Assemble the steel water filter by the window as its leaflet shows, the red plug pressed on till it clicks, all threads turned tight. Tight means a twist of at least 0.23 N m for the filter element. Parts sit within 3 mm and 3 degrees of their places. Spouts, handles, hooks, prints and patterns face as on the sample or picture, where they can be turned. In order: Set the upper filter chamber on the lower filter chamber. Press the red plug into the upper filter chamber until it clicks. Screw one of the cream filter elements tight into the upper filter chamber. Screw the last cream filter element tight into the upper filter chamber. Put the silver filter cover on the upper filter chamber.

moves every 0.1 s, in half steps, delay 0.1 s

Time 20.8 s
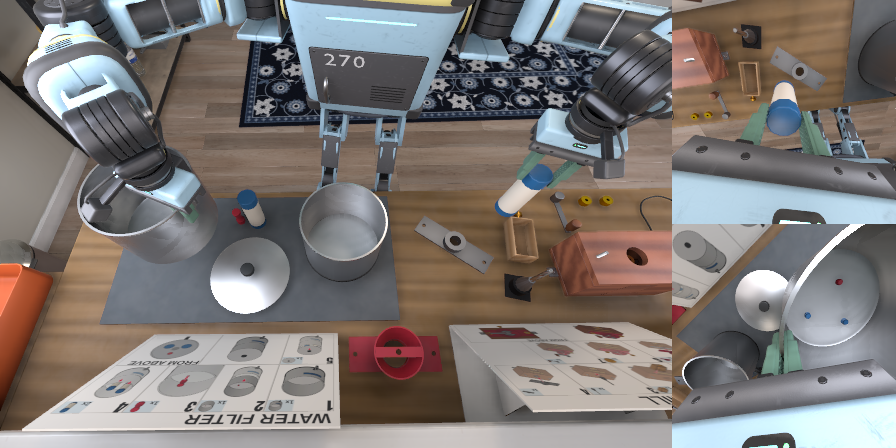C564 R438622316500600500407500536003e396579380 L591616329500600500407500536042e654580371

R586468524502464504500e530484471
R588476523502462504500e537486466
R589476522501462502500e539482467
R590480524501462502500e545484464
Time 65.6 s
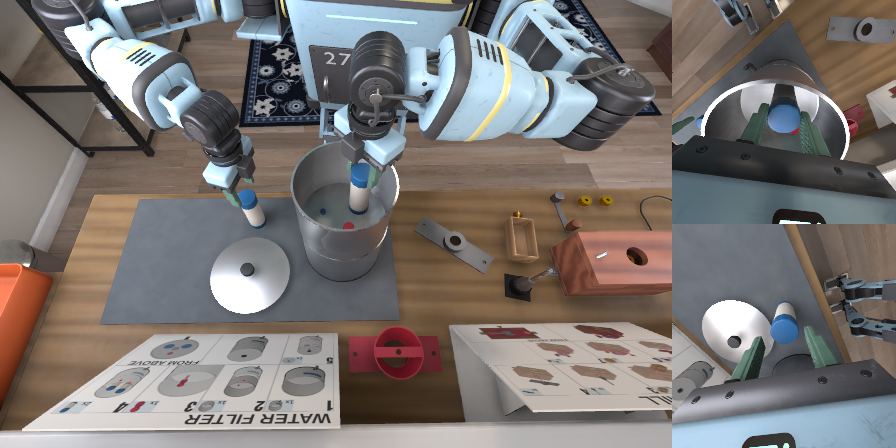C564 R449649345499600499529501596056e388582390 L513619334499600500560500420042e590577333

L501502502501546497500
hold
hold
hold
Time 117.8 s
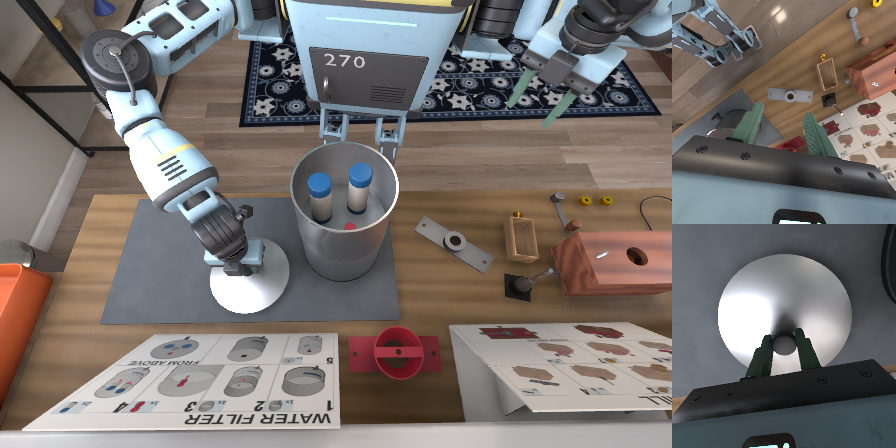C564 R450679309500600500600500500031e411588365 L585599352500600500569500428056e654574373

R500482500
R500462500
R501434497
R502412499500498500500e492450511
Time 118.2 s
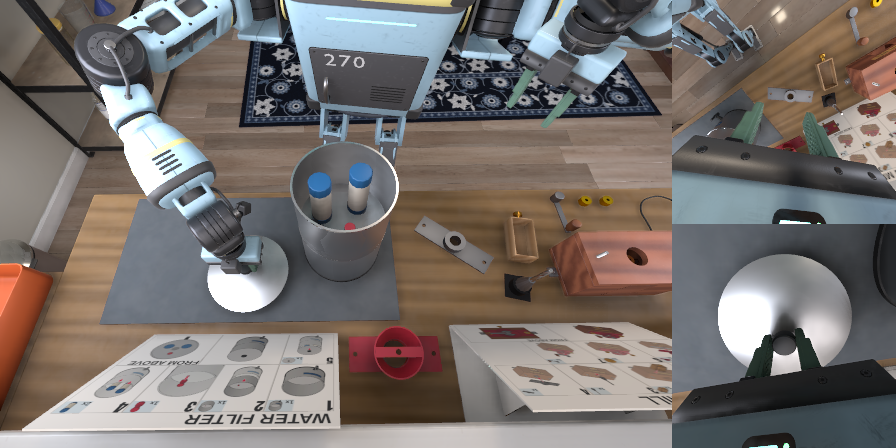C564 R450673309500600500600500500031e410586366 L585599352500600500569500428056e654574373

R502398499500496500500e493442513
R500394500500494500500
R501396502502494499500
R502392499500492500500
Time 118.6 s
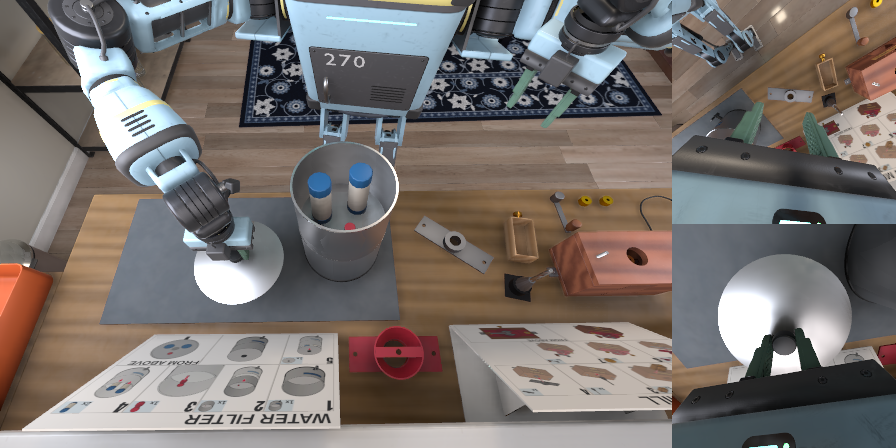C564 R450652309500600500600500504031e408575369 L585599352500600500569500428056e654574373

R502394499500492500500
R503394501500492500500
R503394501500492500500e506452513
R505394502500492500500e513450512
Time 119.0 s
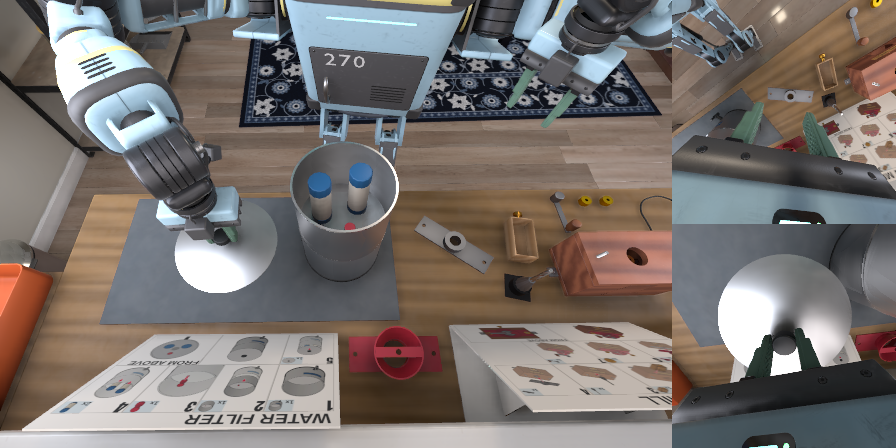C564 R450629309500600500600500510031e407565372 L585599352500600500569500428056e654574373

R511396504500492500500
R518398504500492500500
R531410509500492500500
R546428515500492500500
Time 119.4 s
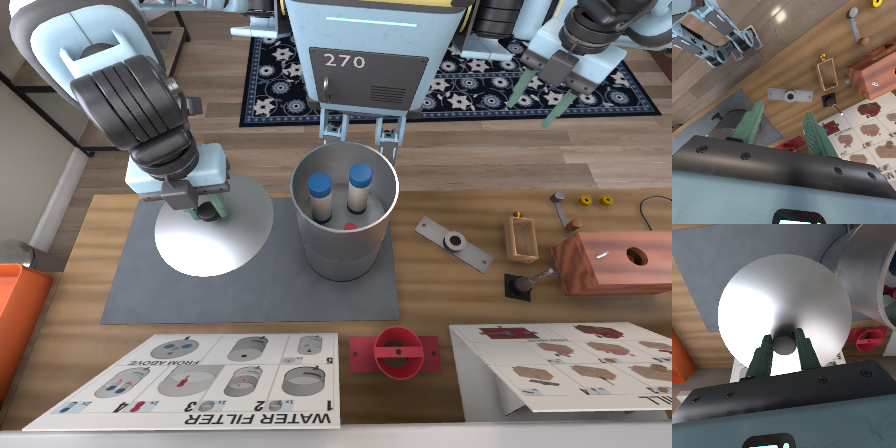C564 R453606310500600500599500516031e410556374 L585599352500600500569500428056e654574373

R566450521500492500500
R586468529500492500500
R595486533500492500500e539474489
R597498534500492500500e542480486
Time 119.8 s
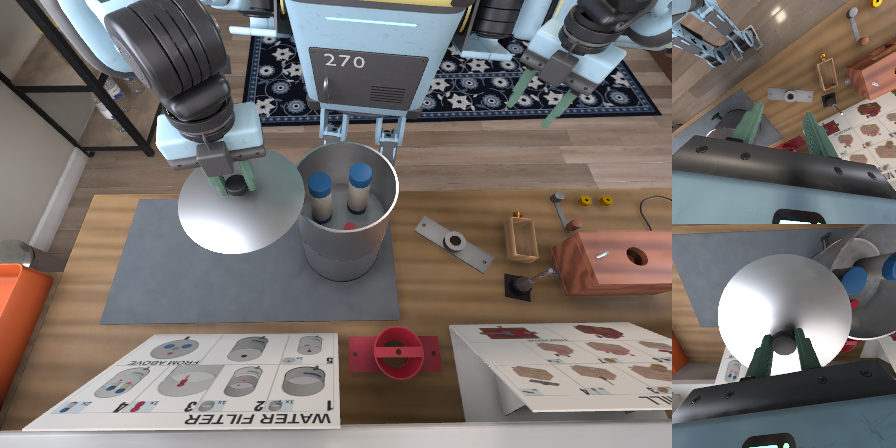C564 R468597315500600500598500522031e417549373 L585599352500600500569500428056e654574373

R597506532500494500500e545486482
R594510531501494497500e547488481
R583510528
R567508522500498500500
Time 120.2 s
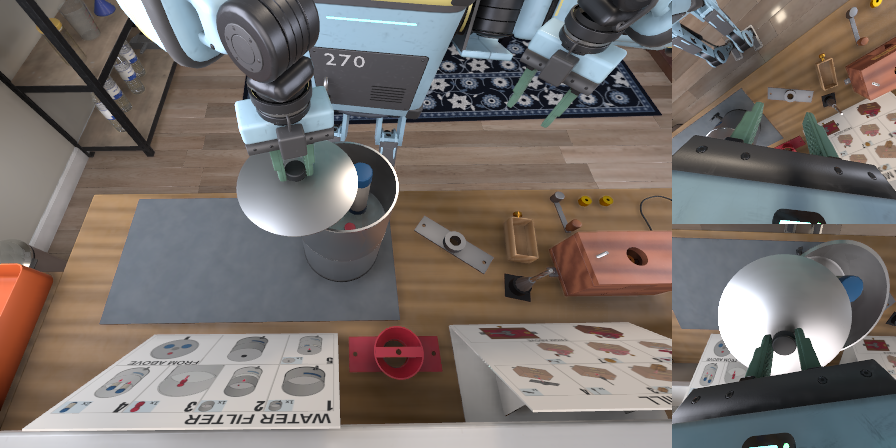C564 R489598322500600500596500527031e426546370 L585598352500600500569500428056e654574373

R546506517
R530502510
R513500504
hold
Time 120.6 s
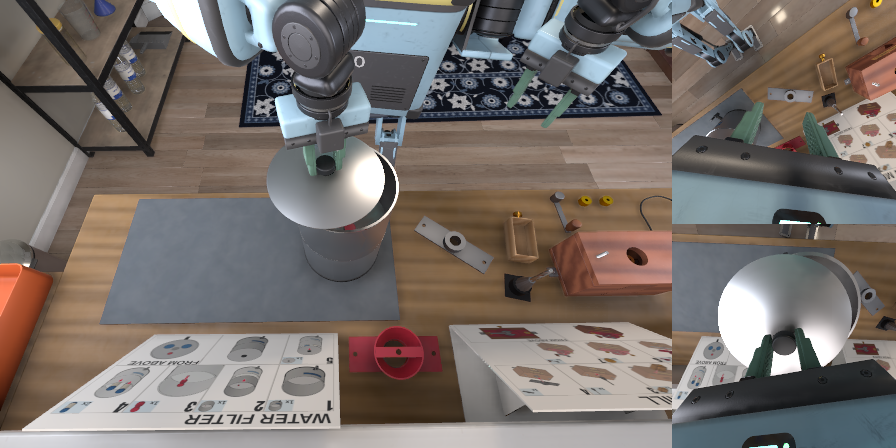C564 R497600325499600500596500527031e433545367 L585599352500600500569500428056e654574373

hold
hold
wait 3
R513498504
R525500510
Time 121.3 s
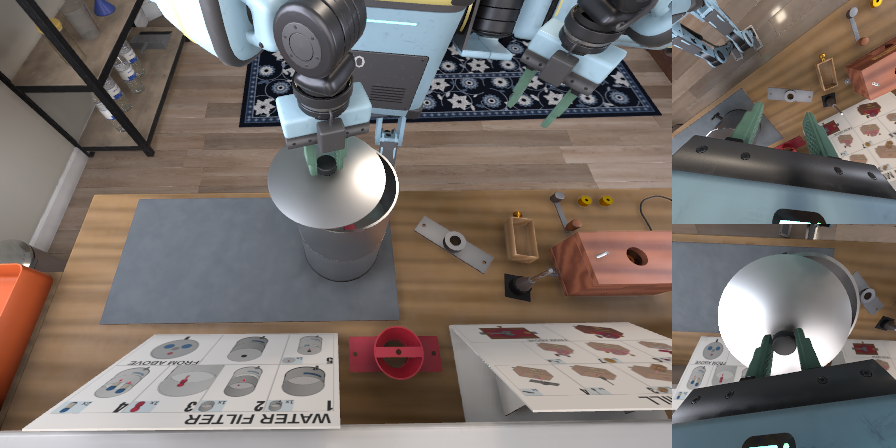C564 R498600325500600500596500527031e433545367 L585599352500600500569500428056e654574373

R533504513
R532510511
R524520508
R513528504
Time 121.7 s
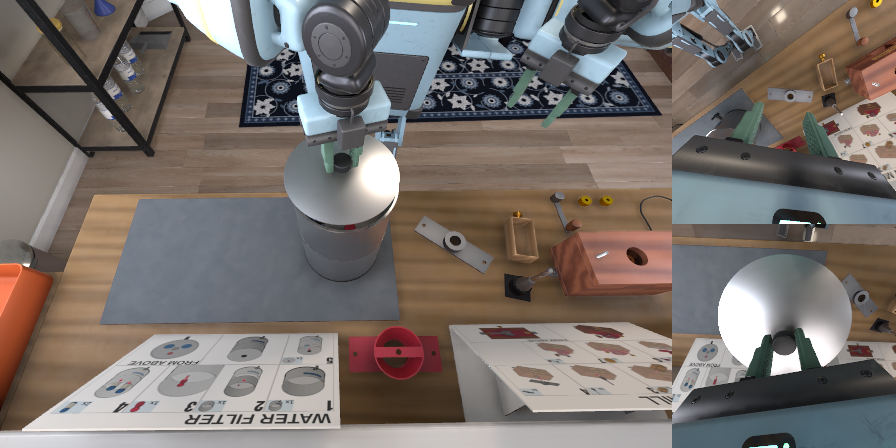C564 R505602328499600500596500527031e437544366 L585599352500600500569500428056e654574373

R503526501
R500520500
R500516500
R500514500
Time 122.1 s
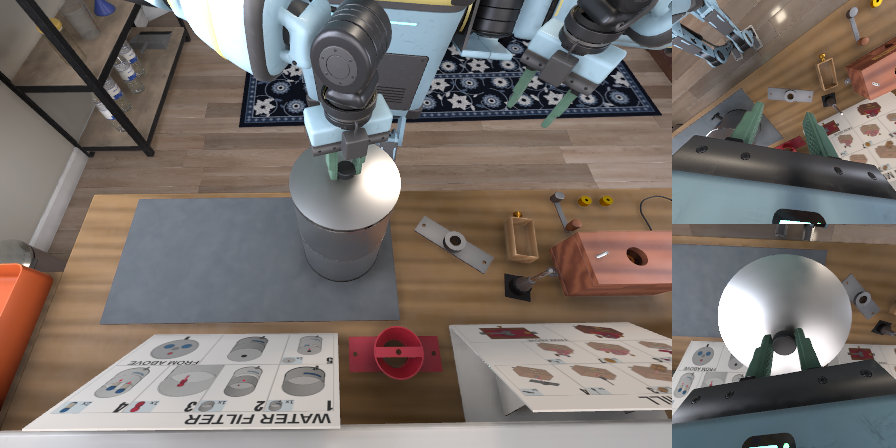C564 R506607328500600500596500527031e438546364 L585599352500600500569500428056e654574373

hold
hold
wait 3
R500502500499500498533
hold
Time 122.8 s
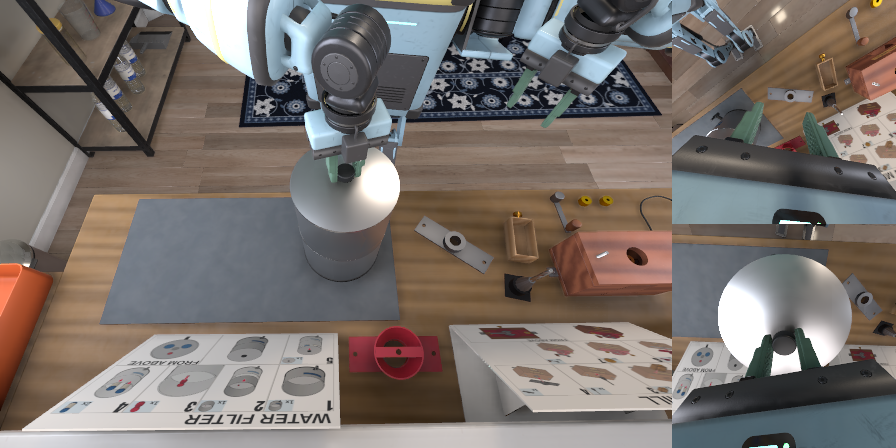C564 R506609328499600500596501527031e438547364 L585599352500600500569500428056e654574373

hold
hold
hold
hold
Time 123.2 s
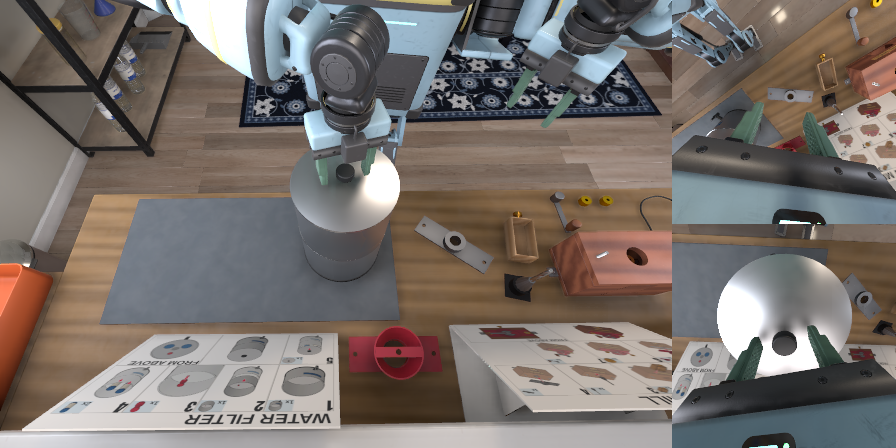C564 R505609328500600500596500527064e437547364 L585599352500600500569500428056e654574373

R501488502
R501470502
R498446505
R496424511e503464523
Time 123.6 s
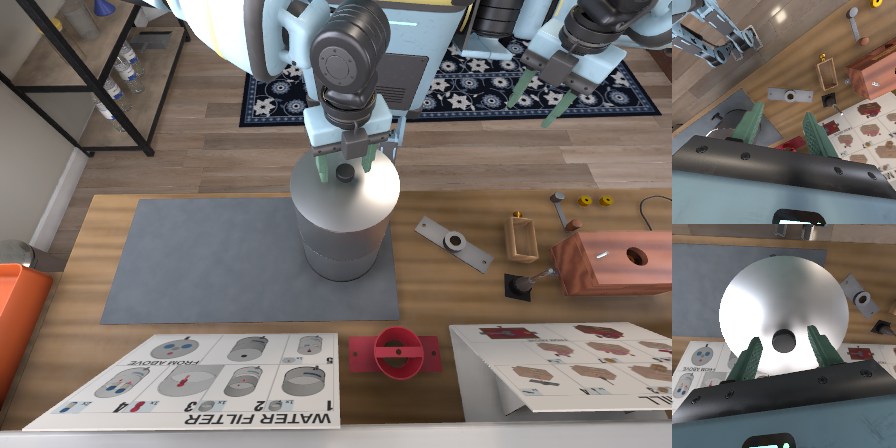C564 R506606328500600500596500527064e437546364 L585599352500600500569500428056e654574373

R492416529
R487420551
R481436570
R476456581502500499500
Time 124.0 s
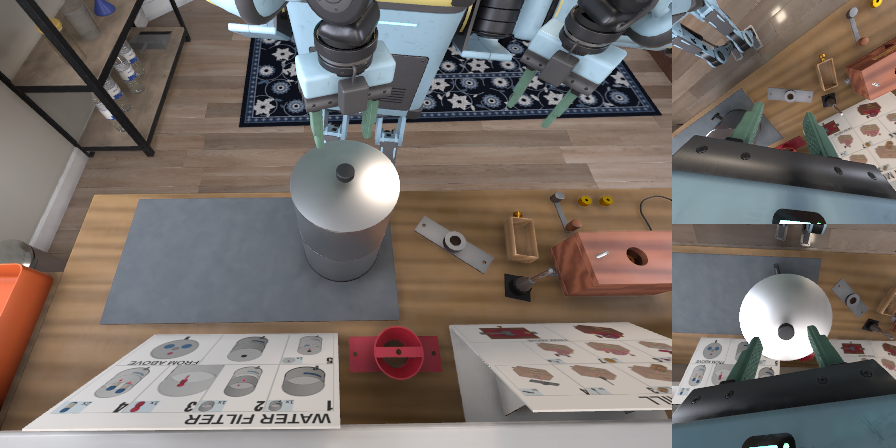C564 R504589334500600499596500527064e436538371 L585599352500600500569500428056e654574373

R478470576
R485480559
R492490538
R496496515
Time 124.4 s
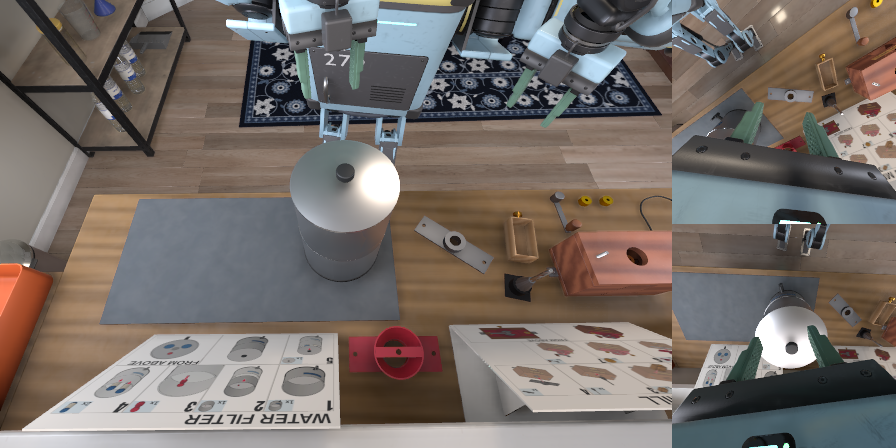C564 R499582350500600499596500527064e428534379 L585599352500600500569500428056e654574373

hold
hold
hold
hold
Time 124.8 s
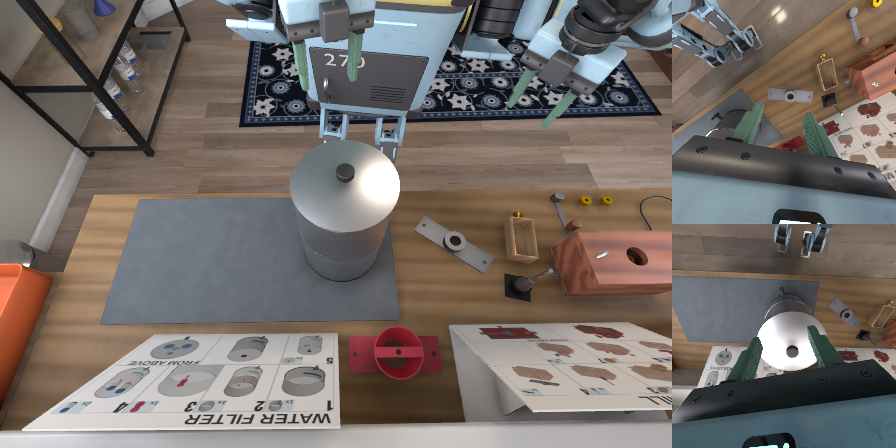C564 R499581352500600500596500527064e427533379 L585599352500600500569500428056e654574373

hold
hold
hold
hold
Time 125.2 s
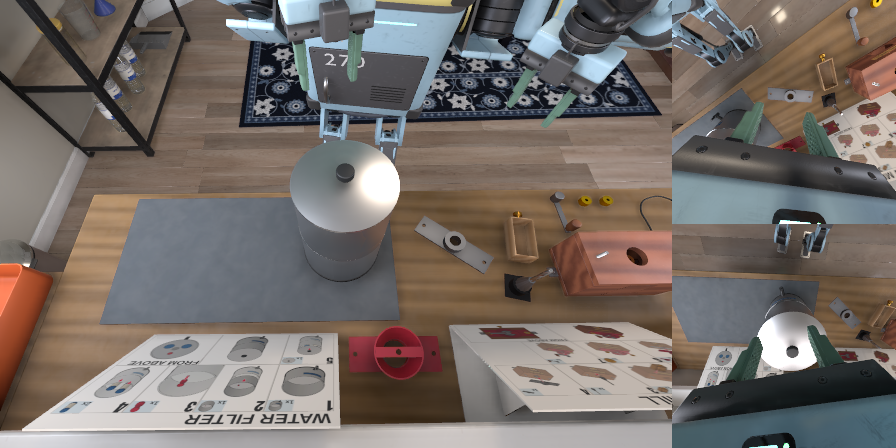C564 R499581352500600500596500527064e427533379 L585599352500600500569500428056e654574373

hold
hold
hold
hold
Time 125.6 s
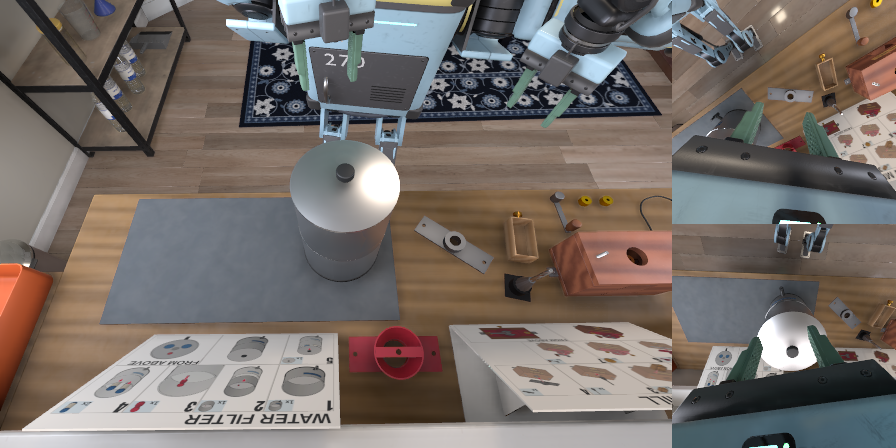C564 R499581352500600500596500527064e427533379 L585599352500600500569500428056e654574373

done
